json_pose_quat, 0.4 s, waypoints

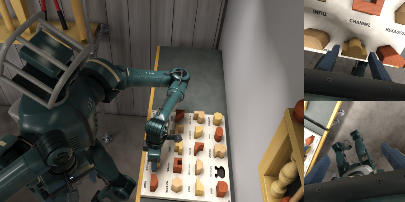R 290 -218 367, 0 0 -100, -35 -94 0, 110. L 343 131 76, 0 0 -100, 42 -91 0, 62. Base. Camera 649 -426 1124, -34 58 -74, 86 51 1
{"right": {"position": [0.290, -0.218, 0.367], "rotation": [0.001, 0.984, -0.175, 0.000], "gripper": 0.110}, "left": {"position": [0.343, 0.131, 0.076], "rotation": [0.000, 0.977, 0.214, 0.000], "gripper": 0.062}, "base": [0.000, 0.000, 0.000]}

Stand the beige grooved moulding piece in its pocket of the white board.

{"left": {"position": [0.325, 0.183, 0.124], "rotation": [0.001, 0.975, 0.220, 0.001]}}
